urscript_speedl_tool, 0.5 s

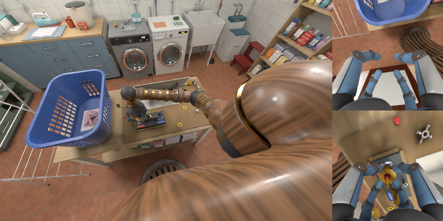R -205 746 395, 0 100 0, 79 1 62, 44, tips 0 -33 179, 32 0 179, 0 31 179, -32 0 179. L -585 343 17, 0 100 0, 67 0 74, 60, tips 0 40 178, 40 0 178, 0 -40 179, -40 0 178. Base. Head -28 58. Camera 1649, 0 85 52, 100 0 0

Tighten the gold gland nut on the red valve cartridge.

speedl(in_tool([0.001, -0.001, -0.005, 0.00, 0.00, -0.16]), a=5) # right
rq_move(194) # right
set_thumb([0.000, -0.029, 0.012]) # right
set_index([0.038, -0.002, 0.015]) # right
set_middle([0.003, 0.038, 0.016]) # right
set_ring([-0.040, 0.004, 0.018]) # right
speedl(in_tool([0.000, 0.000, 0.000, 0.00, 0.00, 0.00]), a=5) # left
rq_move(177) # left
set_thumb([0.000, 0.000, 0.000]) # left
set_index([0.000, 0.000, 0.000]) # left
set_middle([0.000, 0.000, 0.000]) # left
set_ring([0.000, 0.000, 0.000]) # left
set_base([0.000, 0.000, 0.000])
set_head([0.00, 0.00])
